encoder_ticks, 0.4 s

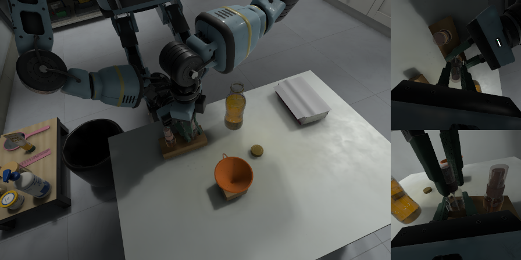R joints 90 17 -118 93 -40 -80 -62, 523 -19 47, 95 24 -21, 25 -97 0, 32. L joints 103 8 -85 82 62 -87 -52, 518 -21 92, 0 -1 -100, -81 59 0, 23. Torso joints 163. Base. Camera 862 -95 565, -56 14 -82, 35 93 -8
3076,2245,709,3109,1591,1134,1341,32,3219,2137,1085,2985,2754,1057,1453,23,163,0,0,2048

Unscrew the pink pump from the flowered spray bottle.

3076,2245,709,3110,1592,1133,1339,24,3159,2124,1166,2979,2686,995,1971,13,163,0,0,2048
